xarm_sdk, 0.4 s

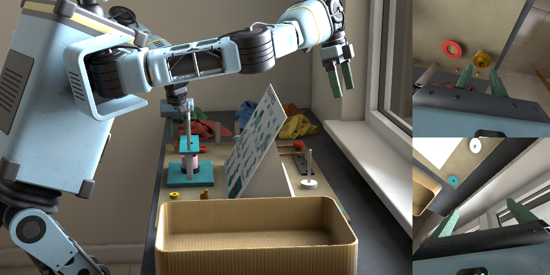R 652 -412 313, 13 -22 -97, 86 52 -1, 110. L 464 190 87, 13 23 -97, -87 50 0, 38. Base. Camera -489 -1592 654, 49 82 -28, 85 -52 -3
right.set_servo_cartesian([652.3, -411.6, 312.7, -179.7, 15.0, 121.3])
right.set_gripper_position(850)
left.set_servo_cartesian([463.7, 189.9, 86.7, 179.8, 15.1, -120.0])
left.set_gripper_position(295)
base.move(0.0, 0.0, 0.0)

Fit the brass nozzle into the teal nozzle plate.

right.set_servo_cartesian([652.1, -411.9, 312.4, -179.7, 15.0, 121.3])
left.set_servo_cartesian([464.7, 189.5, 65.2, 179.8, 15.1, -120.0])
